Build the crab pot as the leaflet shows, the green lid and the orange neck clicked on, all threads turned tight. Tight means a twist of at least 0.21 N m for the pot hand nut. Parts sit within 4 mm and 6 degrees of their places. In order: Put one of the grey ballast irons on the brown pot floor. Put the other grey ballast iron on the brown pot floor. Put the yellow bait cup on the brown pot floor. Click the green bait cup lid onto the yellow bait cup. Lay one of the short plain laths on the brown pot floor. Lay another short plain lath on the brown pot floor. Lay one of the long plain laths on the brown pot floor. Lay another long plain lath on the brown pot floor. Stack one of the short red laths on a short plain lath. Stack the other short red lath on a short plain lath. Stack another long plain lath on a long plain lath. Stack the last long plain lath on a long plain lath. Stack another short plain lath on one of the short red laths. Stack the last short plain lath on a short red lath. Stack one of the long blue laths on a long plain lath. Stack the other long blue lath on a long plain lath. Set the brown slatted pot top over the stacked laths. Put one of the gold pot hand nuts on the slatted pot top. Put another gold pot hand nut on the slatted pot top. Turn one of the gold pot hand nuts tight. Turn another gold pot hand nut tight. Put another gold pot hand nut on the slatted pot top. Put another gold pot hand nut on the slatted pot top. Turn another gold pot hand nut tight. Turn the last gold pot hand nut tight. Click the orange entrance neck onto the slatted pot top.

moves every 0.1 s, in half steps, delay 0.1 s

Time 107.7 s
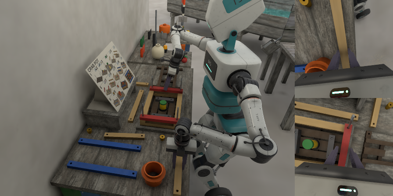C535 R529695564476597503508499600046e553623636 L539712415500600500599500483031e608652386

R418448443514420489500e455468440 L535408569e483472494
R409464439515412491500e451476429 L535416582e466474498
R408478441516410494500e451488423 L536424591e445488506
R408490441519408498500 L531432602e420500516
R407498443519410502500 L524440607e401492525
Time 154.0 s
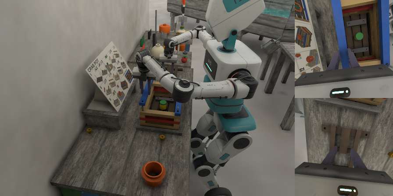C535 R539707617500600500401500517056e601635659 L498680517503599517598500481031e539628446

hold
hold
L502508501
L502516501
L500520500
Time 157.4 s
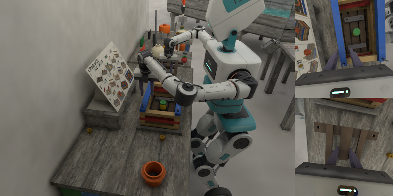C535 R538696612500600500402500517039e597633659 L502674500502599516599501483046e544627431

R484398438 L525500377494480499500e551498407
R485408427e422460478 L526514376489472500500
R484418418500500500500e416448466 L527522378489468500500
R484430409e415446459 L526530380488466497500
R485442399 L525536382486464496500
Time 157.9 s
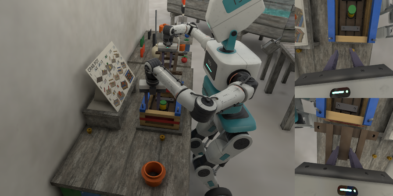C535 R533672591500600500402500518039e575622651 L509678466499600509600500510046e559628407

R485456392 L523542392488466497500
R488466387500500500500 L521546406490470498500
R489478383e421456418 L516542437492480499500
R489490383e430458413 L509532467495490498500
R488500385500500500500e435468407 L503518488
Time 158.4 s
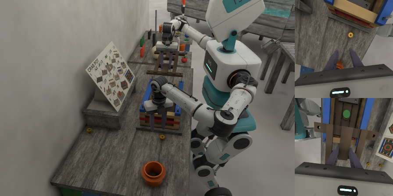C535 R530664560500600500402500518039e553609630 L513689445500600500595500532046e571632397

R487506384e440476400
R486512381 L500500500
R483516382499500502500
R481520386
R479524387
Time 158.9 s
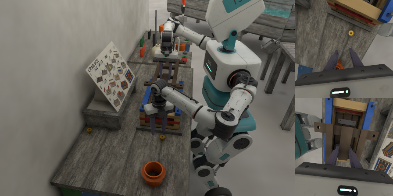C535 R526667527500600500402500519039e538606601 L513689445500600500595500533046e571632397

R478528393
R479528405
R481524434
R488520464
R491510487
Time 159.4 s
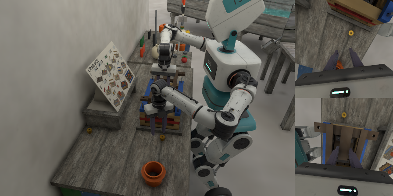C535 R522674506500600500402500519039e534609580 L513689445500600500595500532046e571632397

hold
hold
hold
R501506503503500499500
R501512503
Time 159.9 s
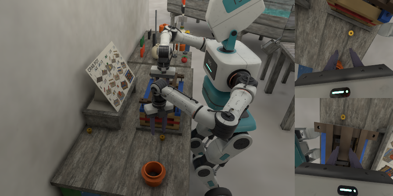C535 R521675505500600499402500519039e534610580 L513689445500600500595500532046e571632397

R502514501
R500512500
R499512502503500499500
R499512502
R500508500
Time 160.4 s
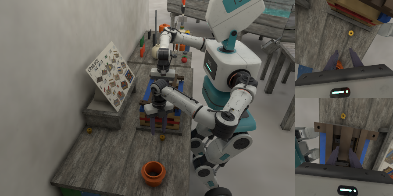C535 R521679506501600500402501519039e534612580 L513689445500600500595500532046e571632397

hold
hold
hold
R500506500
R500514500e501500503
R502518501e501500503
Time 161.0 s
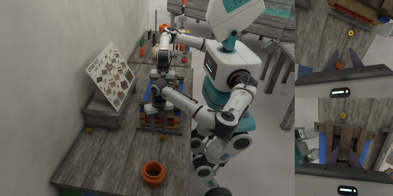C535 R521681505500600500402500519039e533612579 L513689445500600500595500532046e571632397

R501516503
R499510502
R500502500
hold
hold
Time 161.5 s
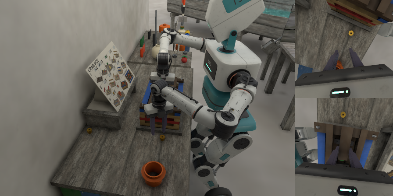C535 R521684506501600500402500519039e533613579 L513689445500600500595500532046e571632397

R500504500
R500512500500500500515
R501510503
R499502502
hold
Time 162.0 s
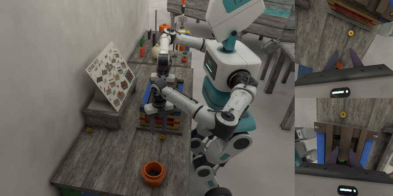C535 R521686506500600500402500519054e533614580 L513689445500600500595500532046e571632397

hold
hold
R500482500 L502492510
R499462506 L507490523
R492440532 L520510548
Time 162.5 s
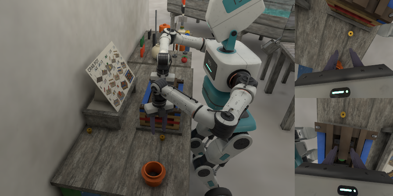C535 R521682506500600500402500519054e534612580 L514688447500600500595500532046e570632398

R484430563500500500492 L527540571
R478442593 L527562576
R473464613501498498500 L524568568
R471480623505490498500 L518558543e485518513
R469490626510482498500 L509540519
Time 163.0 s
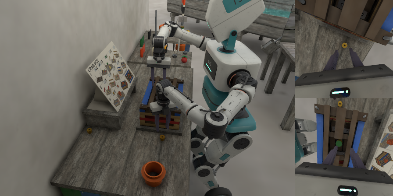C535 R515669532501600501401501516046e538608603 L521703464500600500595500532046e564638403

R469498626513474499500 L502520505
R466506627516470498500
R465510627520464500500e527506556
R458514626521460503500
R453516624522458505500
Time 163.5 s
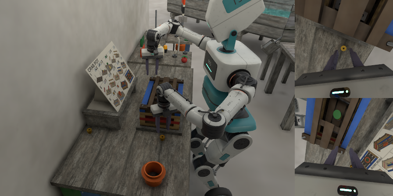C535 R504671571497599517402500481046e545611621 L521705465500600500595500532046e563639403

R447522621522456505500
R441524616523454508500
R435528613522452510500
R429532608521452512500e533516544
R422534603518452513500
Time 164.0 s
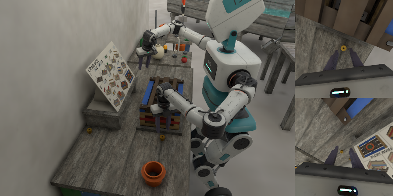C535 R489677599481594529417500444046e553616634 L521705465500600500595500532046e564639403

R416536594517454516500
R410540587515458516500
R406542582513460515500
R402544576510464516500
R399548568509468515500
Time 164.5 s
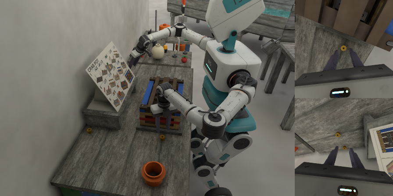C535 R465689624458586529444501417046e558624641 L521705465500600500595500532046e564639403

R398550561505474513500
R399552553502484510500
R409554545501492507500
R436546526
R462532511
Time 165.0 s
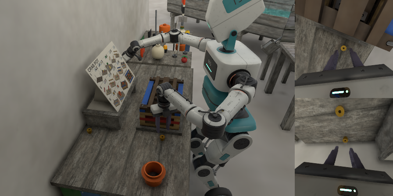C535 R441703638449582525456500410046e549633632 L521705465500600500595500532046e563639403

R481516502
R492504499
hold
hold
hold
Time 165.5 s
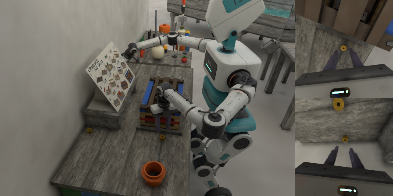C535 R439705639448582525456500410046e547635630 L521705465500600500595500532046e563639403

hold
R498514499 L500514500
R498532499 L498532499
R498554499 L498552499500498500500
R500564500 L498564499
R500552500 L498552499
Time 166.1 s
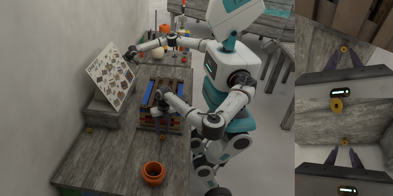C535 R439713638448582525456500410046e546640628 L521714465500600500594500533046e564643404

R500532500 L500534500
R500516500 L502516501
L500504500
hold
R502500501500498500469 L500500500499500502469
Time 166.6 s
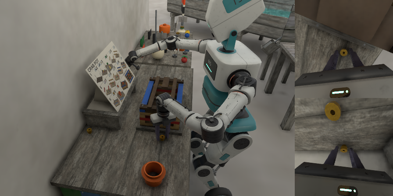C535 R439720638448582525456500410046e545642627 L521720465500600500594500533046e564645404

hold
hold
hold
hold
hold
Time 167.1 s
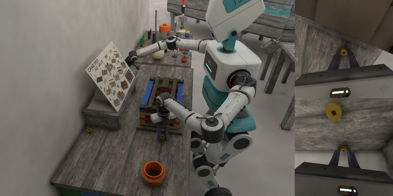C535 R439720639448582525457500410028e546642627 L521720465499600500594501533029e564645404

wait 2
R503484499 L500484500
R510464493 L501464498500498500500e499478497
R531442481e523456537 L506436496500482500500
R554428468 L516414494501462498500
R571422455 L525398498501446498500
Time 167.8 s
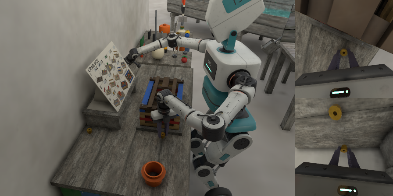C535 R445708634447581525457500410028e551634635 L522707464500600500589500547029e565640402

R578424445 L531390505500434500500
R580430440 L535390514498424499500
R582434436 L538392522499420497500e492446507
R580438431 L541396532501418498500
R580440426 L541404541501414498500
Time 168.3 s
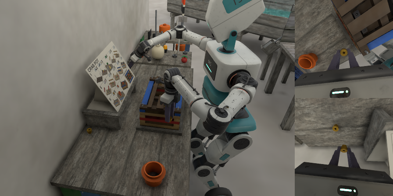C535 R465691620447581525457500410028e563626645 L531680468499600500544500590029e564626403

R579444424 L544420548501414498500
R578448419 L541440554500418500500
R577452417e491468487 L534486551500434500500
R575454413 L523530541501452498500
R574460409 L512544523501474498500
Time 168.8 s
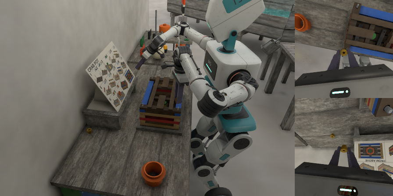C535 R488675596447581525457499410028e563618643 L542668482500600499471501596029e558617411

R573470406 L502536510
R571480407 L501520503
R565492415
R547506440
R527516464 L500500500
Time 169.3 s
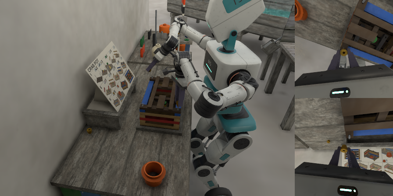C535 R506671574447581525457500410028e552612631 L542673483500600500467500594029e557619411

R512514483
hold
hold
hold
R500506500 L500506500
R500512500 L498512499502498501500
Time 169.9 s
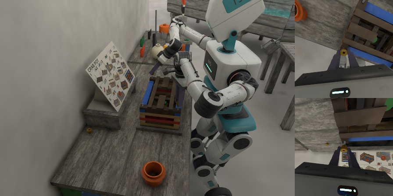C535 R507673572448582525457500410028e551612629 L542673483500600500467500595029e557620411

R500516500 L498514499
R500514500e498498495 L500514500e503502499
R500514500 L500514500e502496501
R500512500 L500512500e500502500
R500508500
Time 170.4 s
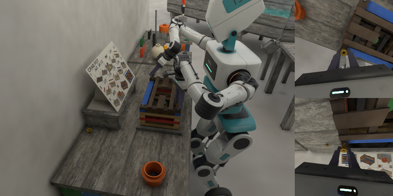C535 R507677572448582525457500410028e550613629 L542677483499600500467500594029e558621410

L500502500
hold
hold
R500506500
R500512500500502500516
